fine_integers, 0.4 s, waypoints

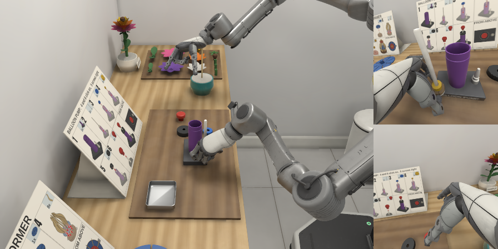R 788 -257 214, 17 64 -75, 96 -26 0, 73, tips 9 -10 133, 17 112 134, 6 47 82, -10 43 73. L 659 61 45, 21 -31 -93, -82 -57 0, 29, tips 15 -19 122, 16 -82 124, 7 -47 80, -11 -43 71. Base. Camera 569 1084 906, 12 -81 -58, -99 -14 -2
78850,-25701,21353,-20567,-15685,-7812,7307,879,-973,13314,1656,11242,13422,646,4666,8233,-1045,4298,7253,65886,6057,4502,25871,-13598,4973,2901,1456,-1936,12217,1638,-8178,12362,712,-4736,8031,-1068,-4340,7131,0,0,0

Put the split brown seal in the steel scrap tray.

78798,-25771,21350,-20569,-15689,-7803,7347,847,-1044,13288,1647,11230,13443,649,4677,8020,-1063,4309,7122,66106,5717,4178,25859,-13564,5010,2432,1556,-2436,12217,1738,-7678,12362,713,-4738,8042,-1068,-4337,7065,2,6,-1
